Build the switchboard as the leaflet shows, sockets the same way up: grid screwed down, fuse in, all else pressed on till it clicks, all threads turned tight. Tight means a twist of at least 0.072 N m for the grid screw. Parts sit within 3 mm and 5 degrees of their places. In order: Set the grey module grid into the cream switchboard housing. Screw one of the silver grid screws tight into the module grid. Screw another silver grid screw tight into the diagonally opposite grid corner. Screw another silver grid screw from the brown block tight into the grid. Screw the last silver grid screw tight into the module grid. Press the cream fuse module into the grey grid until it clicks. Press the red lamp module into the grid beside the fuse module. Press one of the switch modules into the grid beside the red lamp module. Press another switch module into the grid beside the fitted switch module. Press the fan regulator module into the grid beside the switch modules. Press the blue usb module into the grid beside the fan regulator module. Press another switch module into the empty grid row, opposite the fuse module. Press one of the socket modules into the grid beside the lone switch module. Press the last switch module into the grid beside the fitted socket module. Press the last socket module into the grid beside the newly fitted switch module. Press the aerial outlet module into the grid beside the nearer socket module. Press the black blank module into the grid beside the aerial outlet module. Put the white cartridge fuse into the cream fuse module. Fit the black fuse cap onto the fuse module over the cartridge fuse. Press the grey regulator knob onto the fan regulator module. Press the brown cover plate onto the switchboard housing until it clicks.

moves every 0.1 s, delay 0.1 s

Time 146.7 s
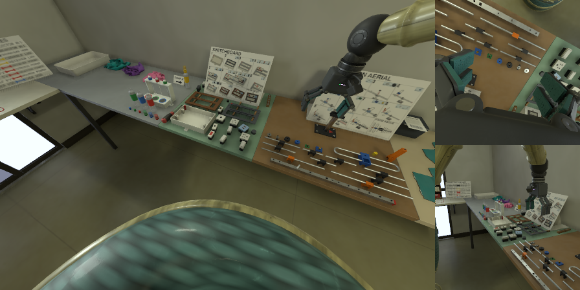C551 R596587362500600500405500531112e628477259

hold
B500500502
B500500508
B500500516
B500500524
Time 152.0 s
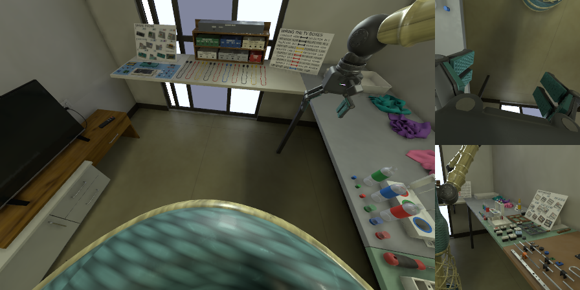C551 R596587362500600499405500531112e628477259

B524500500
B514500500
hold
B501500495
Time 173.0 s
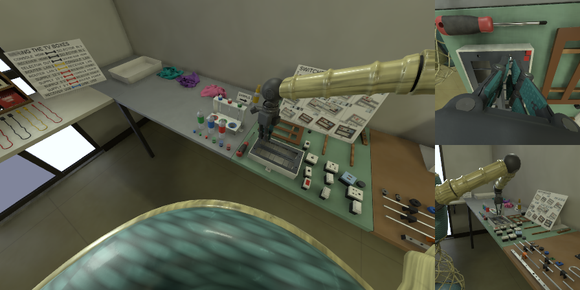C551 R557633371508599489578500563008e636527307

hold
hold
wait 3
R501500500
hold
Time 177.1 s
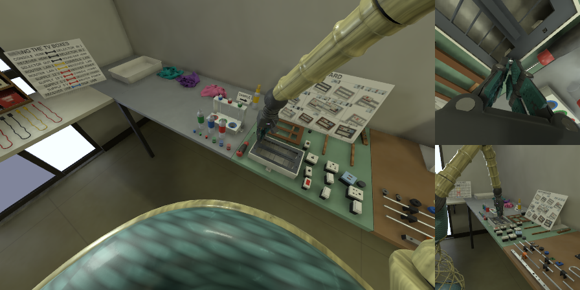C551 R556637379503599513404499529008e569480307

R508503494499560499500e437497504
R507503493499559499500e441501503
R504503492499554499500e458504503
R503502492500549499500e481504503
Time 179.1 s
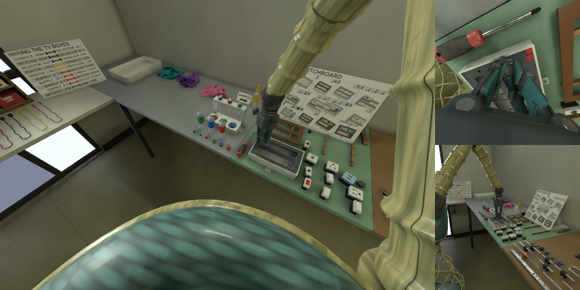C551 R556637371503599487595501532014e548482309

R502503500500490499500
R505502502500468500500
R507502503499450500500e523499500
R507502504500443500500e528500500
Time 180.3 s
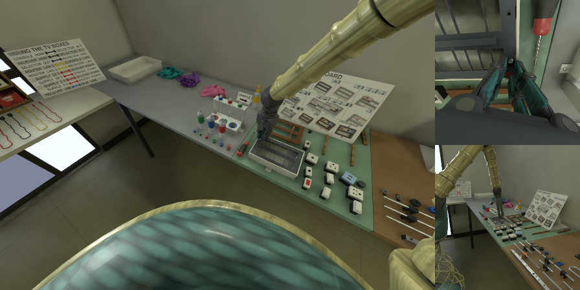C551 R557637379509599509424501565015e585485307

R492502503500444501500e555522498
R491501501500444500500e557527497
R492501499500445500500e555531497
R493501498500447500500e551533497
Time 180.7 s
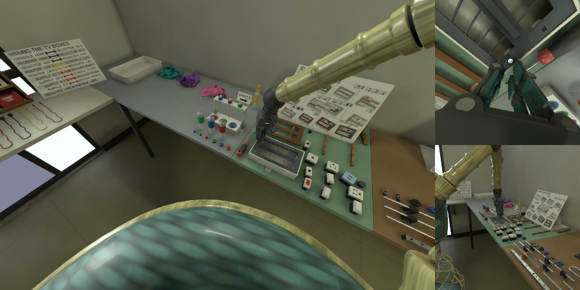C551 R554637380499599513401501487015e608495306

R493501497500449501500
R493500496500449501500
R493500495500449500500e536534499
R494500494500449500500e531534500
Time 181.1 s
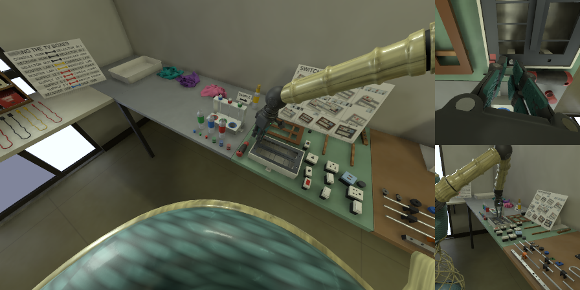C551 R551637378490599508438500422015e625510305

R496501493500449501500e526532500
R497500492500449501500e522530500
R499500492500449500500e518527501
R500501492500449500500e514525502
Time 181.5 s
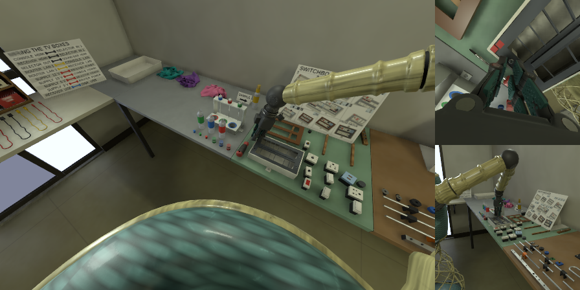C551 R550638375488599498509500400015e635522305

R502501492500449500500e511522502
R503501493500448500500e508519503
R504501494500447500500e505517504
R506501495499446500500e504516504
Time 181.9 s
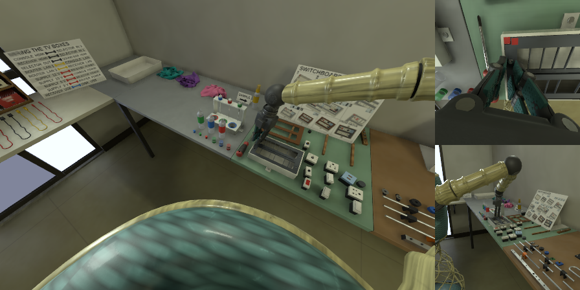C551 R551638372492599490576500435015e639531306

R507501495499446500500e503514504
R508501497499447500500e503511503
R508501499499447500500e502510503
R508501500500446500500e500508503
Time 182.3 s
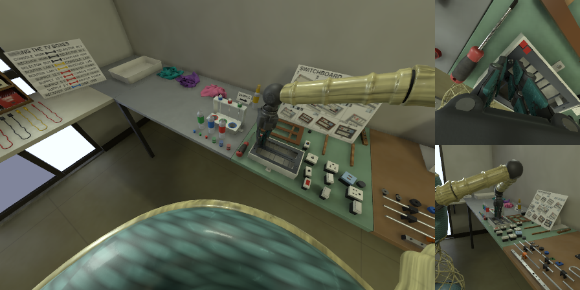C551 R555638371501599487600500509015e640536307

R507501502500445500500e501507502
R506501503500449500500e500506502
R504501503499469500500
hold
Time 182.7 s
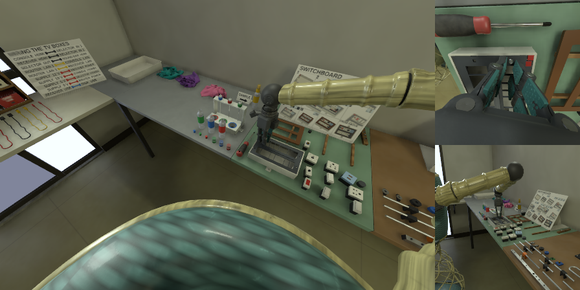C551 R557638372509599490572501570015e641538308

hold
hold
hold
R500500500500500500485
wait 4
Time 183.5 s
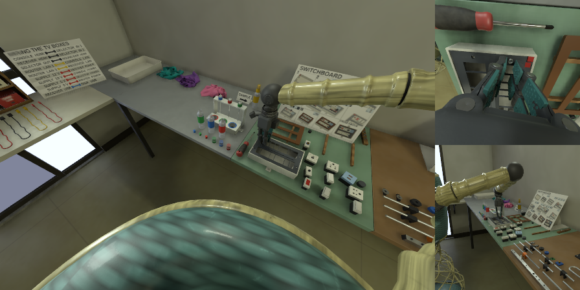C551 R558638372509599490571501570015e640538308

hold
hold
hold
R499500500501505499500
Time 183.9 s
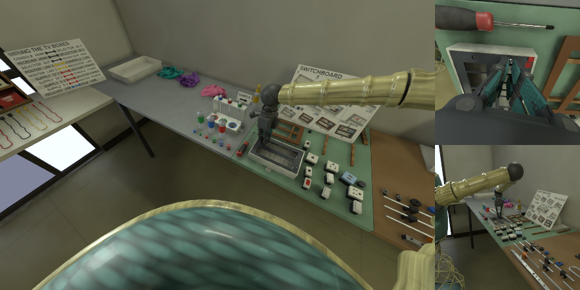C551 R557638372509599490571501570008e640538308

R496500498501524499500e499497500
R494499496500544500500e500497499
R492499497500553500500e500494498
R491500498500554500500e499493498
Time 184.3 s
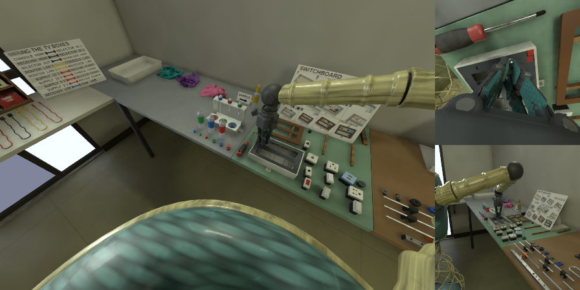C551 R555638370503599487597500524009e640536308

R491501501500555499500e498491498
R491501503500555499500e497490498
R492501505500554499500e497488497
R493501506500553500500e496486497
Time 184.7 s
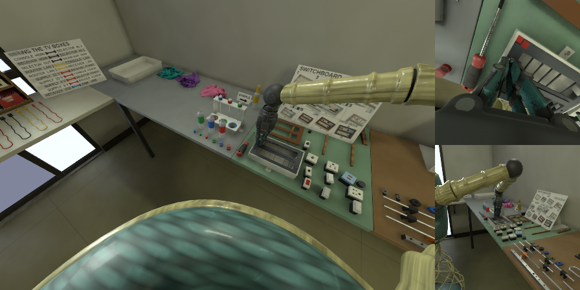C551 R551638371493599488585500447008e639532307

R495501507500552499500e495484497
R496501508500552499500e492482498
R498501509500552499500e490480498
R500501509500552499500e489478498
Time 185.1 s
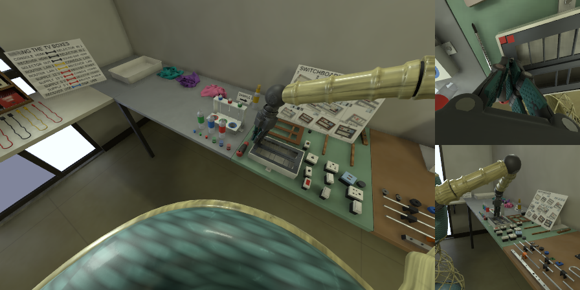C551 R549638374487599496524500403008e637525305

R501501509500550499500e485475499
R503501508500550499500e482472499
R505501507500550499500e478470500
R506501506500549499500e473468501
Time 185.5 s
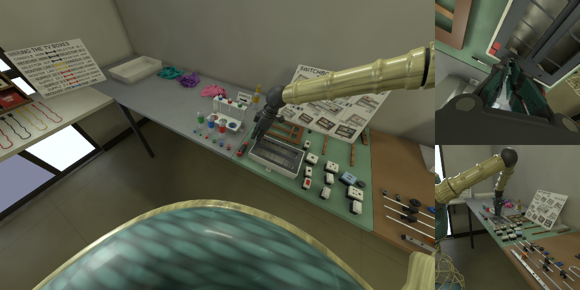C551 R550638378488599506451500413008e630514305

R506501505499549499500e468467502
R507501504499550499500e463467503
R508501502499550498500e459467503
R508501500499551498500e455468504
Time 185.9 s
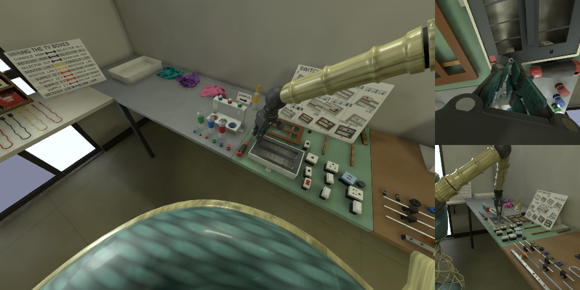C551 R553638380495599512405499468008e615501306

R508502499499552499500e450469504
R509502497499554499500e446470504
R508502495499557499500e443474504
R507502493499559498500e441477505
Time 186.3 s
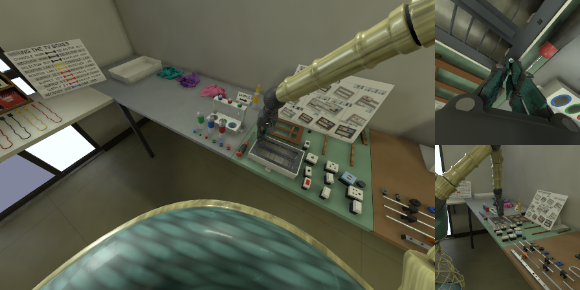C551 R557637380505599511411499546008e595489307

R506502491499560498500e442482505
R504502490499560498500e445486505
R502503490499560498500e450491505
R500503489499560499500
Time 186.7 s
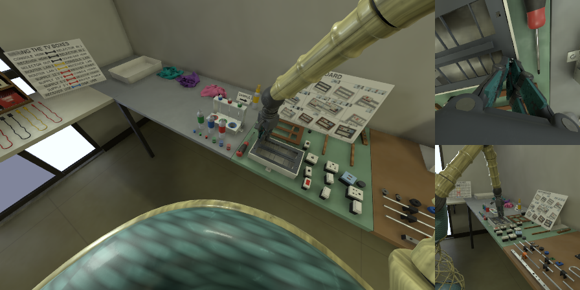C551 R559637376513599503479500598008e574482308

R498503489499560499500
R496503490499559499500e461499504
R494503491499559499500e467501504
R492503492499559499500e469502504
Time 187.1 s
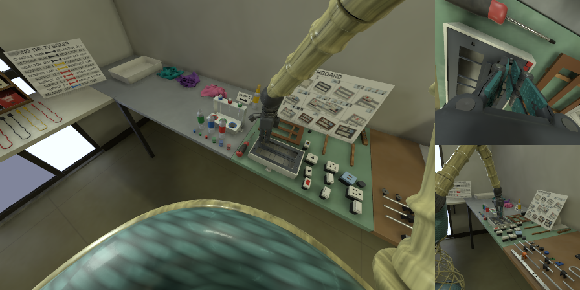C551 R558637372510599492563500578008e559481309

R492503495499550499500
R495503497500528499500
hold
hold
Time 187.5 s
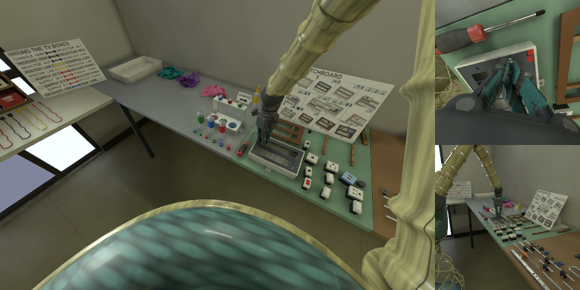C551 R556637371506599488591499541008e551481309

R499503500499499501510
R499503500499500501506
hold
hold
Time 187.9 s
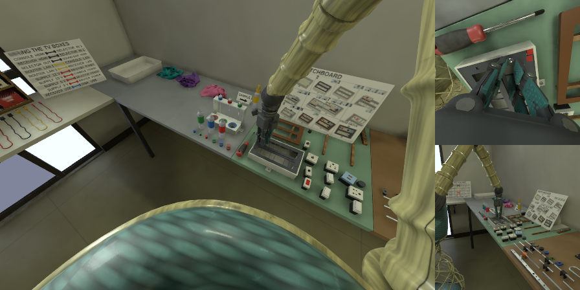C551 R556637371505599488591500541013e552481309

R500503500500497499500
R502502502500480499500
R505502504499457500500e520501501
R506501506499444500500e530501500
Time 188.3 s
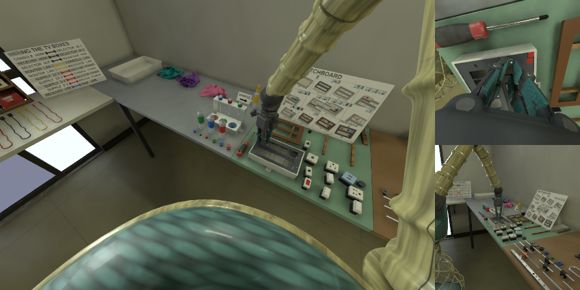C551 R558637371509599490575500567014e556481309

R506500508500441500500e531501499
R503501508500440500500e532502499
R500500509500440500500e535504498
R499500510500441501500e538506498
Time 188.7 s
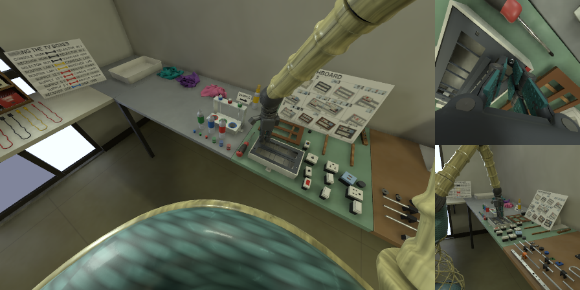C551 R560637375514599500495500600014e570482308

R494501509500441501500e543509498
R491502508500441500500e547513499
R492502506500441500500
R492501504499442500500
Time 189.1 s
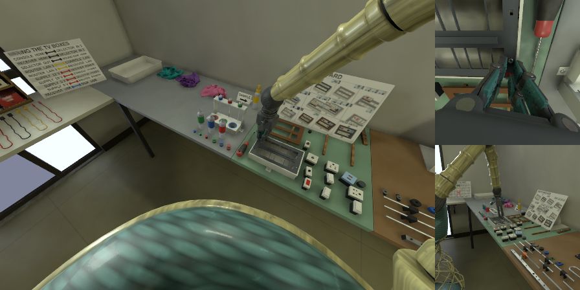C551 R557637379509599511420501560014e589486307

R491501502499443500500e556526498
R492501501499445501500
R493501500500447501500
R493501498500449501500e545531497
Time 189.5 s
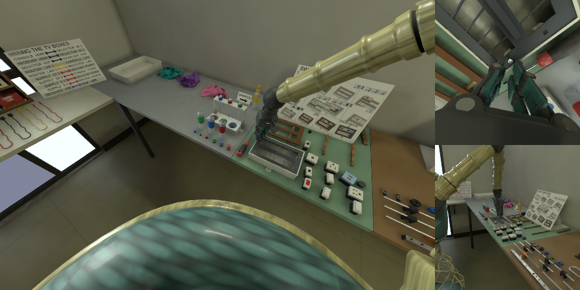C551 R553638380498599512402500481014e611498306

R492500496500450500500e542533497
R493500496500450500500e537533498
R494500495500451501500e531532498
R495500494500451501500e527531499
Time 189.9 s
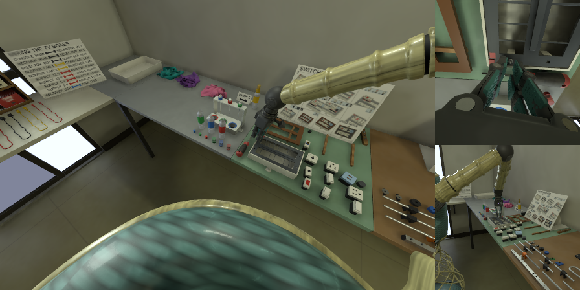C551 R550638378490599507440500420014e627512305

R496500493500451500500e523530500
R498500492500451500500e519528501
R499501492500450500500e516525501
R501500492500449501500e513523501
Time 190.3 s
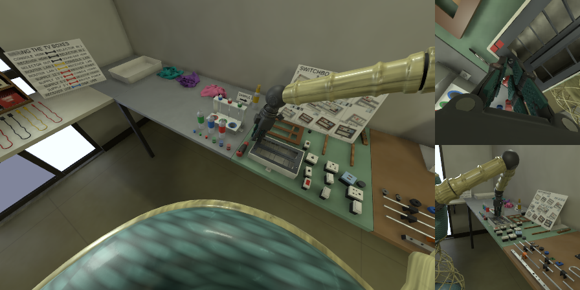C551 R549638375488599499510500401014e636523305

R502500492499449500500e510521502
R504500493500449500500e507519503
R505501494500449500500e506516503
R506501494500448500500e503514504
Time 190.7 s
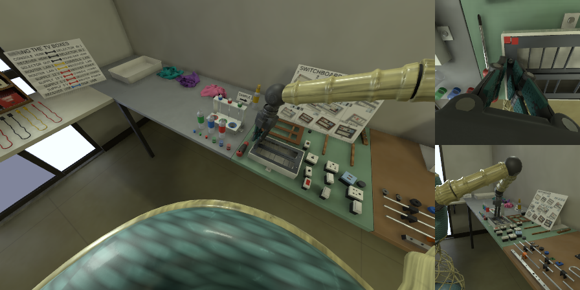C551 R551637371492599490576500435014e639531306

R507500496500447500500e502512504
R508500498499446500500e501511504
R508500499499446500500e500509504
R508501501500446500500e500508503
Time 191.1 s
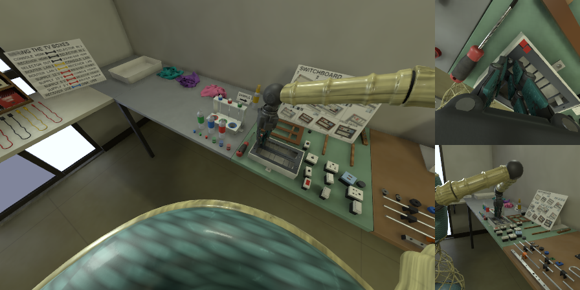C551 R555637370502599486600500510014e640536307

R507501503500445500500e501506502
R506501503500449500500e501506502
R504501502500469500500
hold
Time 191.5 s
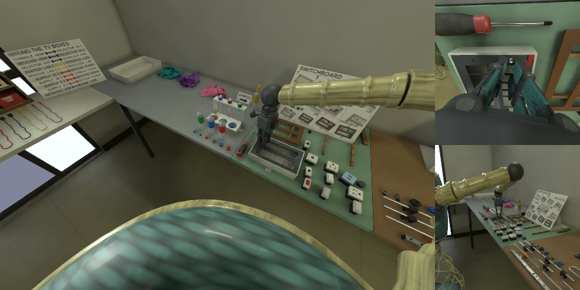C551 R557638371509599490572500570014e641539308

R500500500500499499500
hold
R499500500500500500486
hold
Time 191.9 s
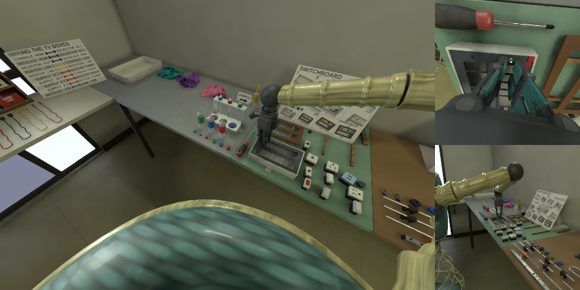C551 R558638371510599490571500571014e641539308

R500500500
hold
R499500500500505500500
R496500498500525500500e499498500
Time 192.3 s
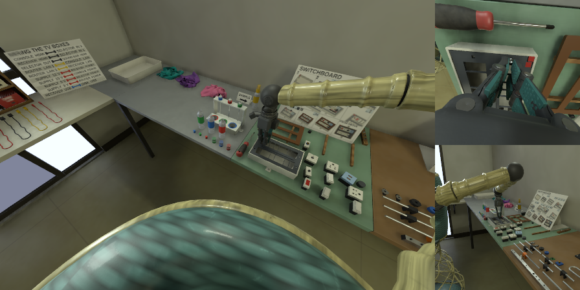C551 R557638371509599490573500569008e641538308

R493500497500545500500e499497499
R491500497500555500500e498495499
R491500499500556500500e499493498
R490501503501556499500e499492498
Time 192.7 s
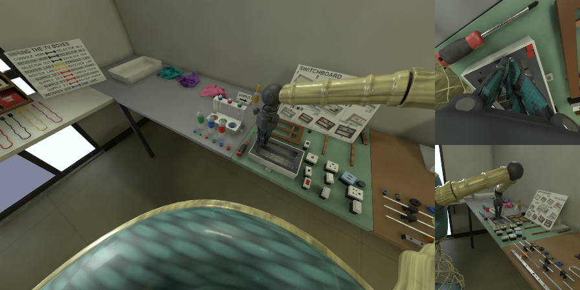C551 R554638370500599486600500503008e640536308

R491502505501556499500e497490498
R492502507501555499500e496488498
R494502508500555499500e495486498
R495502509500554499500e494484498
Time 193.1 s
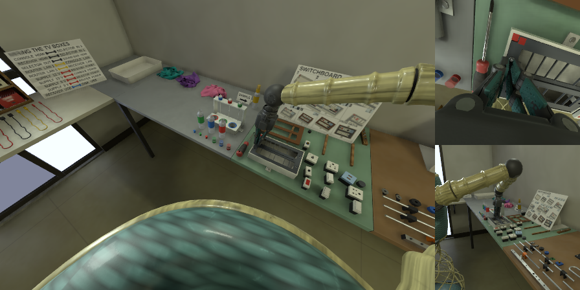C551 R550638371491599490572500430008e639532306

R497502510500553499500e493482498
R499502510500552499500e491480498
R502502510500552499500e488478498
R503502509500552499500e485475499
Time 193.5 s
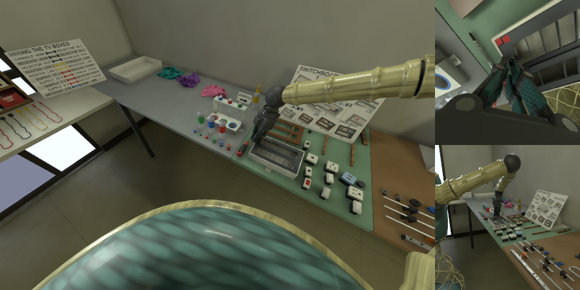C551 R549638375487599499503500400008e636523305

R505502508500551499500e482473500
R506502507499550499500e478471501
R507502506499549499500e474470501
R508502504499549498500e470468502
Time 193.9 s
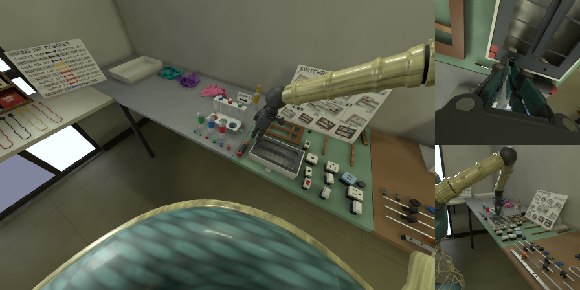C551 R550638379489599508435499424008e628512305

R509502503499550498500e466467503
R509502501499550499500e461467503
R509502500499551499500e456468503
R509502498499553498500e451468505
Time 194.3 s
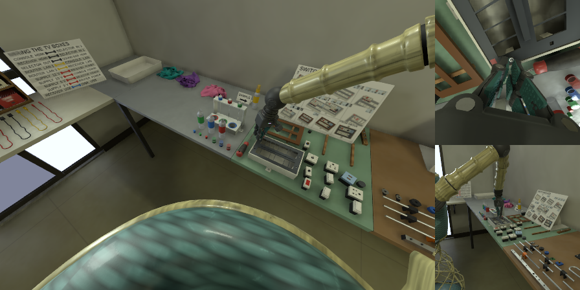C551 R554638380497599513401499488008e613499306

R509502497499556498500e447470506
R508503495499558498500e444473506
R507503494499559498500e442477505
R506503492499559498500e443481505
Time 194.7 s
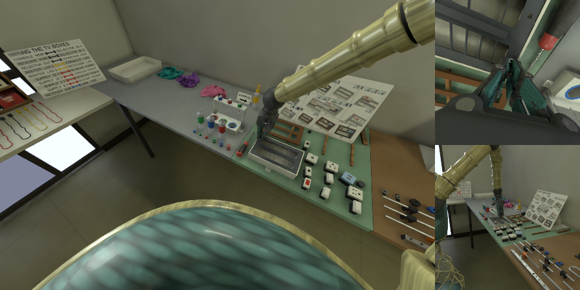C551 R557638379507599510424499565008e592488307

R505503491499560498500e446485505
R503503490499560498500e449489505
R501503490499560498500e453493505
R498504490499559498500e457495505
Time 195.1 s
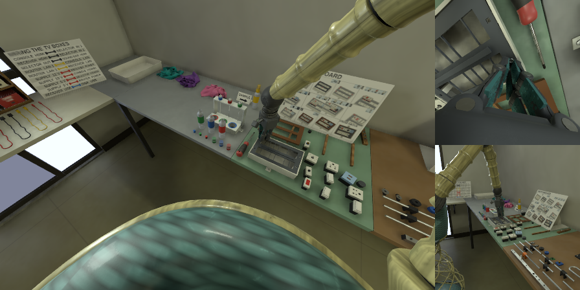C551 R559637375512599499502500600007e574483308

R496504490500559498500e461497505
R495504491500559499500
R493504492499558499500
R494504495499542499500
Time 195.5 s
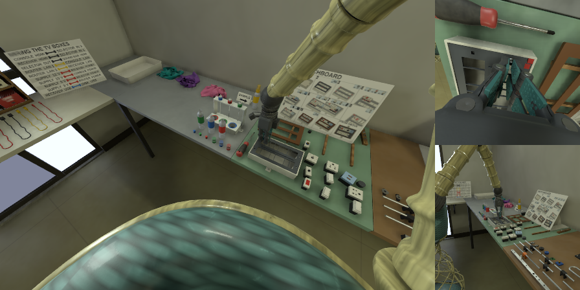C551 R557637372508599490577500563007e559481309

R497504498499519499500
hold
hold
R499504500499500500510
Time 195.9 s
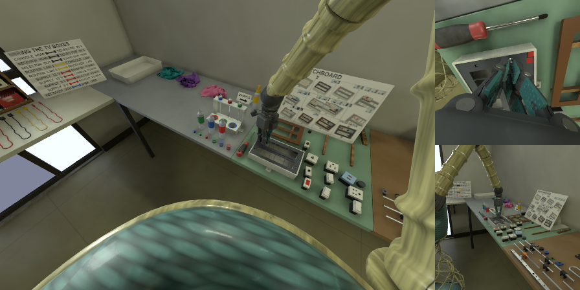C551 R557637371507599489587500550007e556481309

R499504500500500500507
hold
hold
R501503501499493499500e505503502
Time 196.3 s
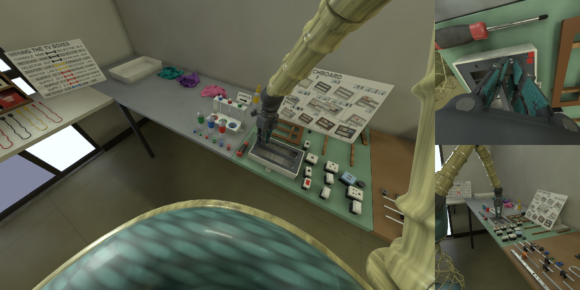C551 R557637371506599489587500550014e557481309

R504502503499473499500
R505502505499454500500
R504500506500446500500e526501499
R503500508500445500500e530502499
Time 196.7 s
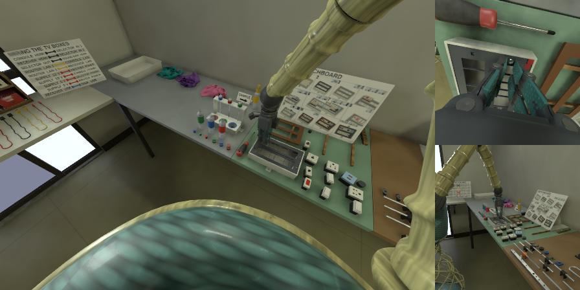C551 R558637373512599494546500589014e565482309

R502501509500444500500e532504499
R500500509500444500500e534505498
R495500509500445501500e537508498
R491501509500445501500e540511499
